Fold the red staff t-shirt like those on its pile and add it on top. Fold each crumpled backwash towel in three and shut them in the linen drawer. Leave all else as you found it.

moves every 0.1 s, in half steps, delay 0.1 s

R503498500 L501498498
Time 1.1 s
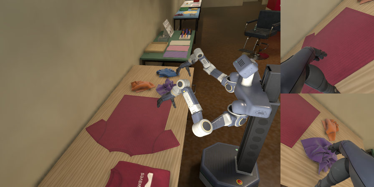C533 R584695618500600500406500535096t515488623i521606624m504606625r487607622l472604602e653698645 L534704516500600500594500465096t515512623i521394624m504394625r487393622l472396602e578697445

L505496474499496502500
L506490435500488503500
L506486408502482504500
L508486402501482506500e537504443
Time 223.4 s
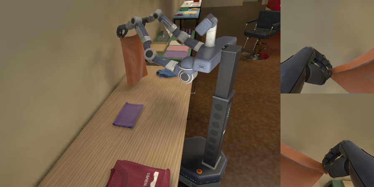C533 R491601691464589528430455555000t517545622i521553625m504555625r488549622l473552609e586620651 L452601641465589528570545444000t516458623i521444626m504445625r488451622l472448609e511620558

Le514512525
hold
hold
hold
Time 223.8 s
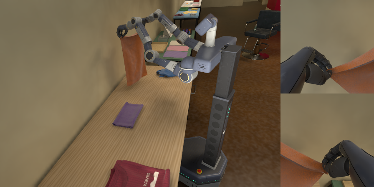C533 R491601691464589528430455555000t517545622i521553625m504555625r488549622l473552609e586620651 L452601642465589529569545444000t516458623i521444626m504445625r488451622l472448609e513623563

B500498502
B501490511
B502477527
R508500503500500500500 B504464543
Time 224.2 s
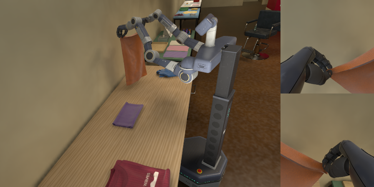C533 R490601690464589528429455554000t517545622i521553625m504555625r488549622l473552609e585620652 L451601640464589528570545445000t516458623i521444626m504445625r488451622l472448609e514623563

B506454556
B507448563
B507445566
B507447564
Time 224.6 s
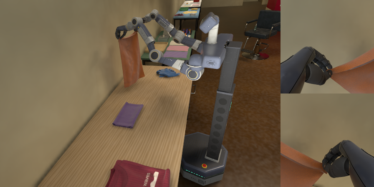C533 R479601685460589521422455543000t517545622i521553625m504554625r488549622l473552609e579620662 L449601629460589522578545457000t516458623i521444626m504445625r488451622l472448609e523623562

B506453558
B505462546
B503474531
B501488515
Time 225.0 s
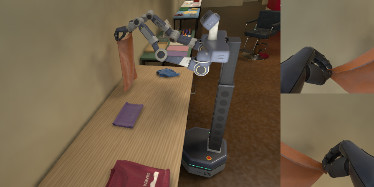C533 R467601677457589514415455528000t517545622i521554625m504554625r488549622l473552609e569620671 L447601617457589514584545471000t515458623i521444626m504445625r488451622l472448609e532623563

hold
hold
hold
hold
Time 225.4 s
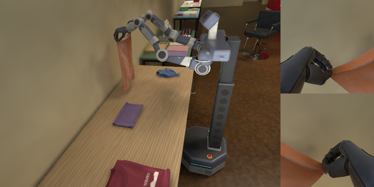C533 R466601674457589513415455526000t517545622i521554625m504554625r488549622l473552609e568620672 L447601614457589513585545474000t515458623i521444626m503445625r488451622l472448609e533623563

hold
hold
hold
hold
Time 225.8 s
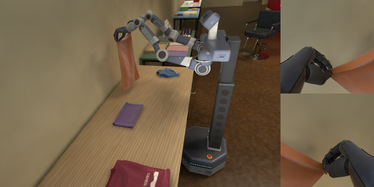C533 R466601675457589513415455526000t517545622i521554625m504554625r488549622l473552609e568620673 L447601615457589513585545474000t515458623i521444626m503445625r488451622l472448609e533623563

hold
hold
hold
hold
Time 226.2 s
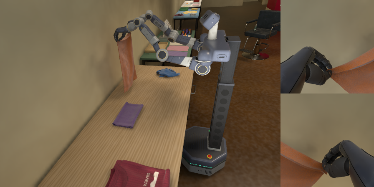C533 R466601674457589513415455526000t517545622i521554625m504554625r488549622l473552609e568620673 L447601614457589513585545474000t515458623i521444626m503445625r488451622l472448609e533623563

hold
hold
hold
hold
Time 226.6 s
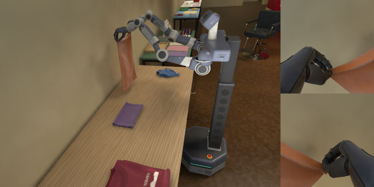C533 R466601675457589513415455526000t517545622i521554625m504554625r488549622l473552609e568620673 L447601614457589513585545474000t515458623i521444626m503445625r488451622l472448609e533623563

hold
hold
hold
hold
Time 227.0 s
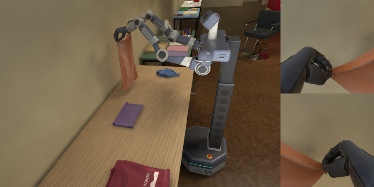C533 R466601675457589513415455526000t517545622i521554625m504554625r488549622l473552609e568620673 L447601614457589513585545474000t515458623i521444626m503445625r488451622l472448609e533623563

hold
hold
hold
hold
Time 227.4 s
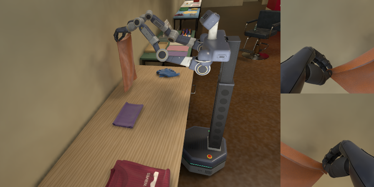C533 R466601675457589513415455526000t517545622i521554625m504554625r488549622l473552609e568620673 L447601614457589513585545474000t515458623i521444626m503445625r488451622l472448609e533623563

hold
hold
hold
hold
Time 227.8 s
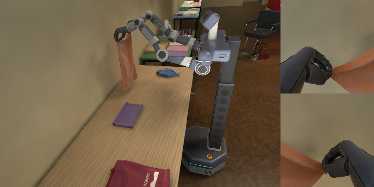C533 R466601675457589513415455526000t517545622i521554625m504554625r488549622l473552609e568620673 L447601614457589513585545474000t515458623i521444626m503445625r488451622l472448609e533623563

hold
hold
hold
hold
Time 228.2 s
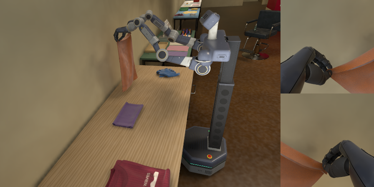C533 R466601675457589513415455526000t517545622i521554625m504554625r488549622l473552609e568620673 L447601614457589513585545474000t515458623i521444626m503445625r488451622l472448609e533623563

hold
hold
hold
hold
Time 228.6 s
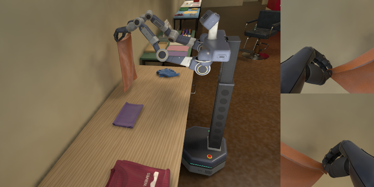C533 R466601675457589513415455526000t517545622i521554625m504554625r488549622l473552609e568620673 L447601614457589513585545474000t515458623i521444626m503445625r488451622l472448609e533623563

hold
R507516498 L507516498
R511532498 L509532494500500497500
R510540500500502497500 L508540493
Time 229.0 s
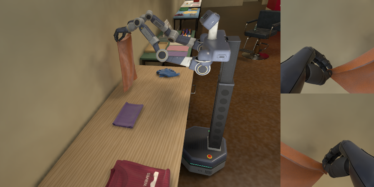C533 R466602674457589513415455526000t517545622i521554625m504554625r488549622l473552609e568621674 L448603614456589513585546474000t515458623i521444626m503445625r488451622l472448609e532625563

R511540498 L509538494
R521538496500500497500 L520538490500500497500
R532536494 L532536487
R537534490498500496500 L537534487498500496500
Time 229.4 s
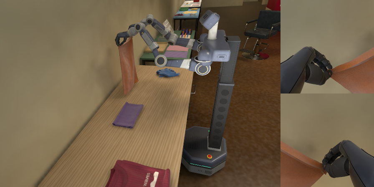C533 R468612674458590513414456527000t517545622i521554625m504554625r488549622l473552609e568630679 L449612613458590513586544474000t515458623i521444626m504445625r488451622l472448609e530634560

R537534490 L535536486
R536536492500500497500 L534536488498500496500
R536538492499500494500 L535538486
R543540489498500493500e513532522 L544540485499500494500
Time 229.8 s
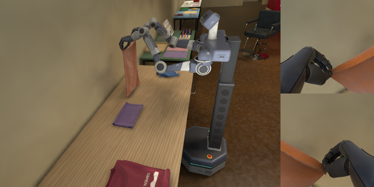C533 R476620672460591513414458527000t517545622i521554625m504554625r488549622l473552609e570639684 L457620610460591512587542473000t515458623i522444626m504445625r488451622l472448609e529645556

R552542484498498493500 L550542483498500493500
R558542483498498493500 L556542482498500493500
R558542483498500493500 L556542482498500493500e504538481
R555542483499500492500 L554542481497500490500
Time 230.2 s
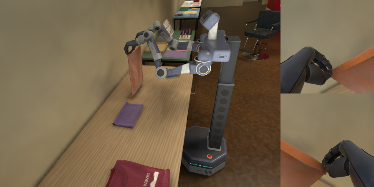C533 R486629669463592511412462527000t517545622i521554625m504554625r488549622l473552609e574647689 L467629607463592511588538473000t515458623i522444626m504445625r488451622l472448609e529655553

R555544483499500492500 L555544483497500490500
R555544483499500492500 L555544483498500493500
R555544483498500493500 L553544482498500493500
R552544484498500493500e517530510 L553546482498500493500
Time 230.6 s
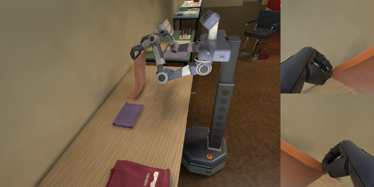C533 R498639666468594510410467528000t517545622i521554625m504554625r488549622l473552609e577656692 L479639603468594510590533472000t515458623i522444626m504445625r488451622l472448609e531664549

R551546485498500493500e520528513 L552546484498500493500
R549548484498500493500e520534507 L549546484498500493500
R549548484498500493500 L548548486498500493500
R548548486499500494500 L548548486498500493500
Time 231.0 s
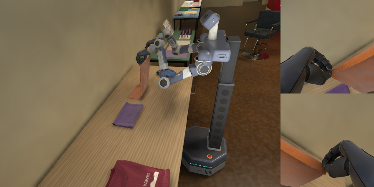C533 R509650662472596508409471528000t517545622i521554625m504554625r488549622l473552609e582663695 L490650600472596509591529472000t515458623i522444626m504445625r488451622l472448609e534674546

R548548486500500493500 L549548484498500493500
R549548484499500492500 L548548483498500493500
R549548484498500493500 L548548483498500493500
R549548484499500494500 L549548484e526536485
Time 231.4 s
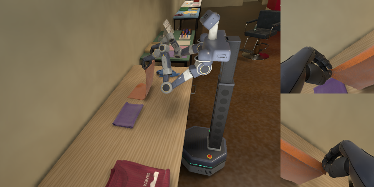C533 R520661659477597507407475529000t517545622i521554625m504554625r488549622l473552609e587672695 L501661596477597507593525472000t515458623i522444626m504445625r488451622l472448609e539683544

R545544486499500494500 L545544486498500496500m501505498
R529526491 L529526491498500496500
hold
L503500500
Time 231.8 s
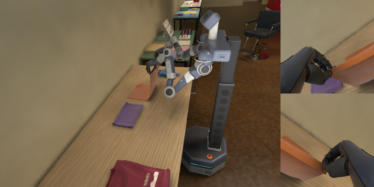C533 R529670656479598506407478529000t517545622i521554625m504554625r488549622l473552609e591679694 L509670594479598506593522472000t515458623i522444626m504445625r488451622l472448609e544690541

hold
hold
hold
L501498498
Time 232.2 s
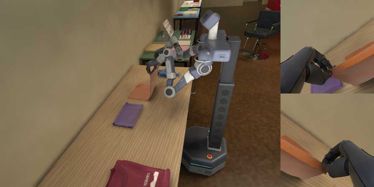C533 R528670656480598506407479529000t517545622i521554625m504554625r488549622l473552609e591679694 L509670594480598506594521471000t515458623i522444626m504445625r488451622l472448609e544690541

R501500498
hold
L501500498
hold
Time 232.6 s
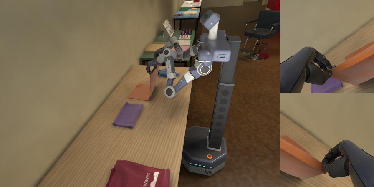C533 R528670656480598506407479529000t517545622i521554625m504554625r488549622l473552609e591679694 L509670594480598506593521471000t515458623i522444626m504445625r488451622l472448609e544690541

hold
hold
hold
hold
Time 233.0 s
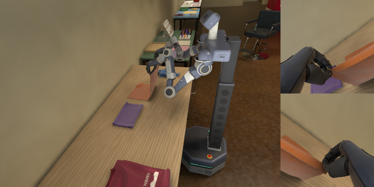C533 R528670656480598506407479529000t517545622i521554625m504554625r488549622l473552609e591679694 L509670594480598506594521471000t515458623i522444626m504445625r488451622l472448609e544690541

hold
hold
hold
hold
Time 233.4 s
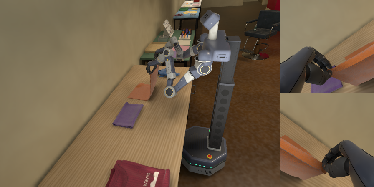C533 R528670656480598506407479529000t517545622i521554625m504554625r488549622l473552609e591679694 L509670594480598506594521471000t515458623i522444626m504445625r488451622l472448609e545690541

R523500492500500497500e504496505 L522498494501500498500e489484472
R545502486498500496500e508490513 L544500488501500496500e472452427
R552504484499500494500e510482520 L552504481498500493500e470434413
R553504482498500493500e509478522 L553506479498500493500e476434425
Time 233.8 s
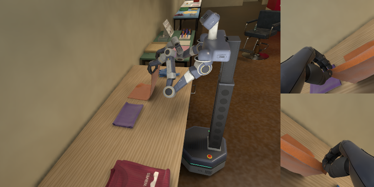C533 R533671655481598506406481529000t517545622i521553625m504554625r488549622l473552609e592678696 L513670593481598506594520471000t515458623i522444626m504445625r488451622l472448609e542686534

R552504484498500493500e507474520 L553506482498500493500e484438438
R551504485498500493500e510464527 L551506485498500493500e487442450
R547508487498500493500e513460530 L548508486498500493500e493452462
R543512489498500493500e513464527 L544510485499500492500e499464472
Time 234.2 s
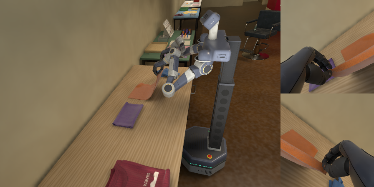C533 R544672651486599504406485529000t517545622i521553625m504554625r488549622l473552609e594672701 L525672589485599504595515471000t515458623i522444626m504445625r488451622l472448609e538672520

R541512488498500493500e512468521 L541510485499500492500e498470476
R540510487499500494500e508470516 L540512487498500493500e497470480
R540510487499500494500e506470515 L540512487498500493500e500470483
R538510489498500493500e508474513 L538510489499500494500e499474484
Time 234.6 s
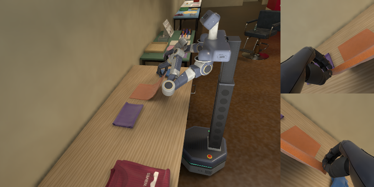C533 R553675649490599503405490530000t517545622i521553625m504554625r488549622l473552609e597665706 L534675586490600503595510471000t516458623i522444626m504445625r488451622l472448609e537665514

R525506493e504484508 L525506493e502486491
R510502497 L510500497498500499500
hold
hold
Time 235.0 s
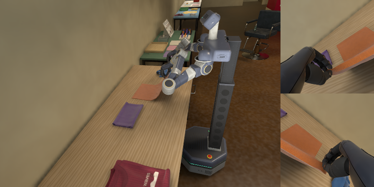C533 R558676647493600502405492530000t517545622i521553625m504554625r488549622l473552609e598661707 L539676584493600502595507471000t516459623i522444626m504445625r488451622l472448609e537661513

hold
hold
hold
hold
hold
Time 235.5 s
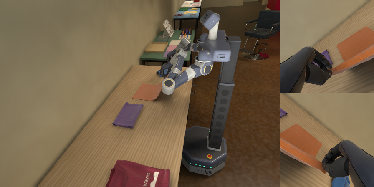C533 R558676647493600502405493530000t517545622i521553625m504554625r488549622l473552609e597661707 L539676585493600502595507471000t516459623i522444626m504445625r488451622l472448609e537661513

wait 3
R512516497500502497500e510494507 L507518500500504497500e508498483
R521534496499504494500e519488514 L509536502499506494500e514494468
R525542496499506494500e522486517 L510542500499506494500e517490468
R525542496499506494500e521484516 L513540500498506496500e513488470
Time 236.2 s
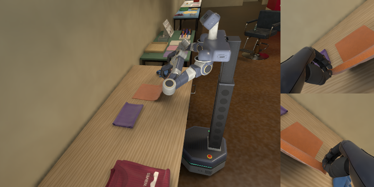C533 R560680647495600502405495531000t517545622i521553625m504554625r488549622l473552609e599660709 L540680585495600502595505469000t516459623i522444626m504445625r488451622l472448609e538660509

R525540496498506493500e518482513 L512540501498506496500e511484471
R522540497496506495500e516480512 L512542501499506494500e513484475
R521542496498504496500e514478511 L512542497499502494500m500505498e512500481
R519540494499502494500e511480508 L516540495499500494500e508514489
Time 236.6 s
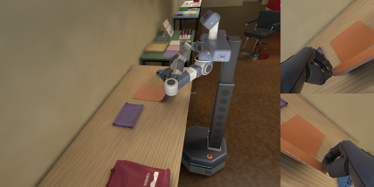C533 R565690646499600500407499536000t517545622i521553625m504554625r488549622l473552609e603656711 L542690585499600500593501464000t516459623i522444626m504446625r488451622l472448609e541657504

R519540494499500494500e508496506 L518540493498500496500
R518540493498500496500e507512500 L518540493498500496500l500501500
R518540493498500496500e507518500 L518540493498500496500
R518542493498500496500e509518502 L518542493498500496500
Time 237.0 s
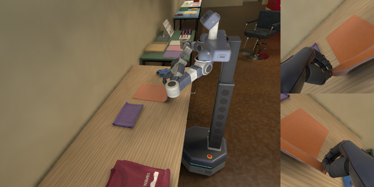C533 R569699645503600499407503536000t517545622i521553625m504554625r488549622l473552609e605655712 L545699584503600499593497464000t516459623i522444626m504446625r488451622l472448609e543660502

R519544494498500493500 L520544493498500493500
R516544495496500489500 L518544493496500489500
R499534502497500490500t500513495 L497534500497500490500
R477522510498500493500 L476522509498500493500
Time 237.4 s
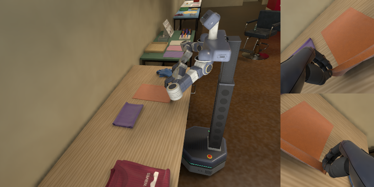C533 R573709643509600497407509536000t517545622i521553625m504554625r488549622l473552609e607659712 L549709582509600497593491464000t516459623i522444626m504446625r488451622l472449609e546665500

R468518513498500493500l500499500 L466516512498500493500e502514504
R465516514498500493500 L466516512498500493500e502516507
R465518514498500493500e509510502 L466520512498500493500
R465522514496500495500t500513494e508516496 L465524514498500493500
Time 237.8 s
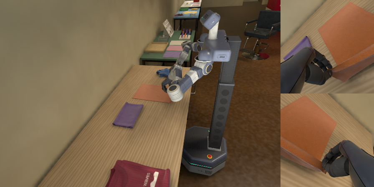C533 R566714646514599495408515536000t517545622i521554625m504554625r488549622l473551609e609660713 L543714585514599495592485465000t516459623i522444626m504446625r488451622l472449609e546667501

R465526514496500495500 L465526514498500493500
R465526514498500493500 L465524514498500493500
R465526514498500493500 L465524514498500493500
R466524512498500493500 L465526514499500494500
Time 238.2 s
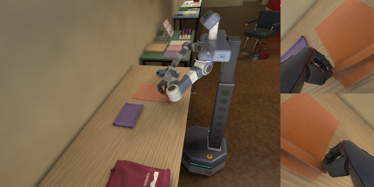C533 R558719649520598493409521536000t517545622i521554625m504554625r488549622l473551609e610662713 L535719588520598492591478465000t516459623i522445626m504446625r488451622l472449609e545669503

R469524512498500496500 L469526512498500496500
R472524511498500496500 L473524510498500496500
R474524511498500496500 L476522509498500496500e491500516
R476524509498500496500 L474524511498500496500e490500517
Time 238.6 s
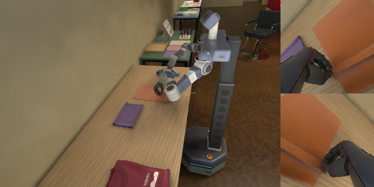C533 R551725652524597491410526535000t517545622i521554625m504554625r488549622l473551609e609664712 L527725591525596490590474465000t516459623i522445626m504446625r488451622l472449609e543670507

R476526509499500494500 L473524510498500496500e491504518
R476526509498500493500 L474524508499500494500e492504517
R478526509 L478526506499500494500
R484526508500500497500e489504494 L482528507498500496500
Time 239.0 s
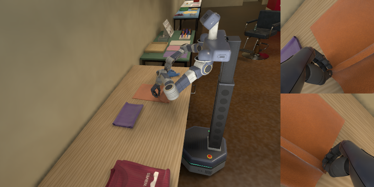C533 R545731654529595489411531534000t517545622i521554625m504554625r488549622l473551609e606666710 L522731593529595489589469466000t516459623i522445626m504446625r488451622l472449609e541671511

R485526506498500496500 L485528506
R485526506 L486526505500500497500
R492516504498500499500 L493516502
hold
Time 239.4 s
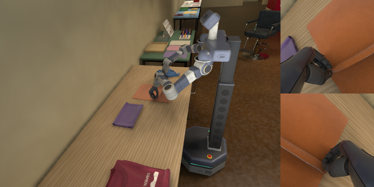C533 R541737655532594488412534534000t517545622i521554625m504554625r488549622l473551609e604668709 L518737594532594488588466466000t516459623i522445626m504446625r488451622l472449609e541673514

L501498498
hold
R501498498
hold
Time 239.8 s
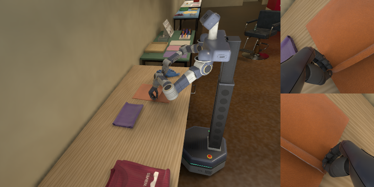C533 R541738656532594488412534534000t517545622i521554625m504554625r488549622l473551609e604668708 L517738595532594488588466466000t516459623i522445626m504446625r488451622l472449609e541673514

hold
L500500500
hold
hold
hold
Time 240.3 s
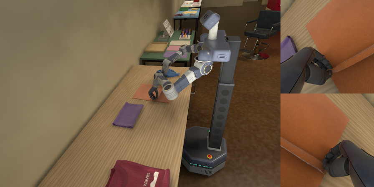C533 R541738655532594488412534534000t517545622i521554625m504554625r488549622l473551609e604668708 L517738595532594488588466466000t516459623i522445626m504446625r488451622l472449609e541673514

R502504501504500508500 L501504498502500507500
R500510500506500515500 L500510500505500514500
R500512500507500518500 L500512497507500518500
R501512498506500515500 L501510498505500516500
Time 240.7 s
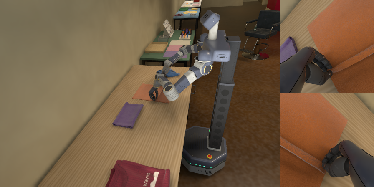C533 R540739656525596491410527535000t517545622i521554625m504554625r488549622l473551609e605669709 L517739595525596490590473465000t516459623i522445626m504446625r488451622l472449609e542674513

R501506498503500510500 L500506500503500510500
L502502501502500504500
R502500501
R503500500
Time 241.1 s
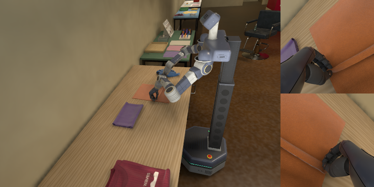C533 R540740656519598492409521535000t517545622i521554625m504554625r488549622l473551609e607671709 L516741595519598493591479465000t516459623i522445626m504446625r488451622l472449609e544676511

hold
L501498498
Rt500510495i499493497m500496498r500502500l499502500 Lt501487495i499509497m501503499r500498500l500498500
R497500500t499497499i500503499m500504499r499509501l499506500 L497498500t500499499i499499499m500495500r499491500l499492501
R493500502t498483502i500513501m500513500r500517500l498518501 L494500501t500513501i499489500m500486501r500481500l499485501
R495498504t498478503i500516501m500514500r500521501l500516500e491492498 L493500502t499518501i500485499m500486500l500483500
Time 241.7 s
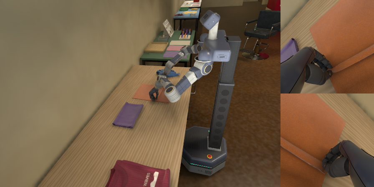C533 R540741656519598492409521535000t517545622i521554625m504555625r487552622l472553609e607671708 L516741595519598493591479465000t516459623i521444626m504445625r487448622l472447609e544676511

R496498502t498477503i500516501m500515501r501514499l500512500 L495498504t500520502i500486500m500487501r501490500
R494498501t499489501i500508500m500507500l501508499 L496498502t500510501i500493500m500494500r500493500l501492499
R494498501i500502500 L494498501l501495499
R496498502 L494498501l501497500
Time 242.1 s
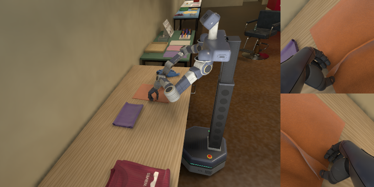C533 R538741657519598492409521535035t515522625i521572625m504572625r488571622l472570610e606670708 L514741596519598493591479465034t515478625i521429625m504429626r488432622l472430609e543676512

R496500502t500501500m500499500 L496500502
R494500501 L496500502e492492507
R496498499
L500498500
